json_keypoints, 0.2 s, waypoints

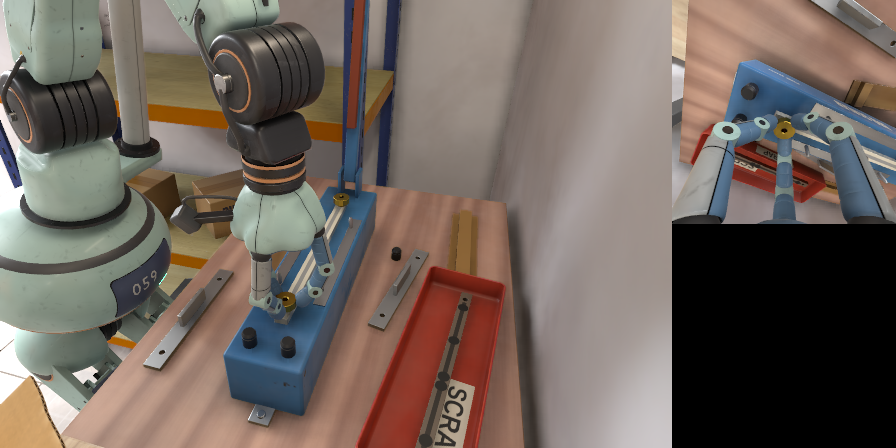R 388 -142 103, 0 0 -100, 2 100 0, 19, tips 0 -17 146, 16 8 146, -16 10 147. Base. Camera 570 -490 453, -28 79 -54, 94 33 1
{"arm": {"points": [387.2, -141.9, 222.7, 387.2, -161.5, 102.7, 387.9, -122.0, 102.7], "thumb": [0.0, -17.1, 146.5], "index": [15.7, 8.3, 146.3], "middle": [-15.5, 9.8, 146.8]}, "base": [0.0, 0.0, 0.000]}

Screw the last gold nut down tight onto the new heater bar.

{"arm": {"points": [387.1, -141.7, 222.8, 381.9, -152.6, 102.8, 393.3, -130.9, 102.9], "thumb": [0.0, -2.8, 139.2], "index": [-3.0, -1.3, 135.2], "middle": [3.7, -3.4, 134.8]}, "base": [0.0, -0.1, 0.000]}
